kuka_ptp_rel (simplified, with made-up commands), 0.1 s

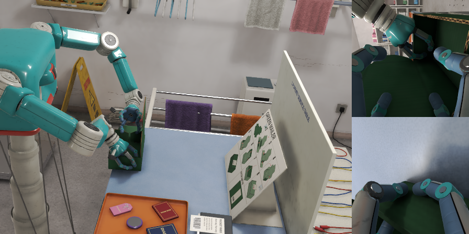R joints 65 34 -93 106 25 -82 -25, 472 -135 30, 63 -12 -76, -41 78 -47, 17, tips 0 -13 122, 13 0 122, 0 18 121, -16 0 122. L joints 73 40 -114 77 -143 -51 -101, 450 49 104, -5 -99 -15, -69 15 -71, 78, tips 0 45 123, 46 0 123, 0 -46 124, -45 0 123. Torso joints 559. Base. Camera 481 -1591 1087, 9 87 -49, 99 -5 9

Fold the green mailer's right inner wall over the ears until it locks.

R: PTP_REL {A1 0.37, A2 0.15, A3 0.52, A4 0.23, A5 1.17, A6 0.07, A7 -0.47}
R: GRIP(8.8)
R: SET_thumb({thumb_x 0.0, thumb_y -3.8, thumb_z 1.8})
R: SET_index({index_x 7.8, index_y 0.0, index_z 2.9})
R: SET_middle({middle_x 0.0, middle_y 6.5, middle_z 2.8})
R: SET_ring({ring_x -6.0, ring_y 0.0, ring_z 3.0})
L: GRIP(86.4)
